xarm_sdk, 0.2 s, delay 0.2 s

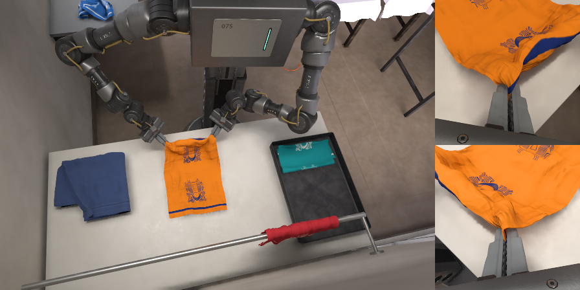R 287 -304 891, 34 54 -77, 84 -55 -2, 2. L 256 -86 890, 44 -45 -77, -67 -74 5, 3. Base. Camera 824 -180 2089, -40 9 -91, 6 100 7
right.set_servo_cartesian([286.6, -304.4, 891.3, -178.5, -39.7, 55.9])
right.set_gripper_position(16)
left.set_servo_cartesian([256.1, -86.0, 890.1, 176.3, -39.2, -39.8])
left.set_gripper_position(21)
base.move(0.0, 0.0, 0.0)

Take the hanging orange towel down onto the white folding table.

right.set_servo_cartesian([259.4, -311.6, 861.2, -175.9, -36.6, 54.2])
right.set_gripper_position(34)
left.set_servo_cartesian([228.2, -87.9, 861.0, 173.8, -36.8, -37.9])
left.set_gripper_position(32)
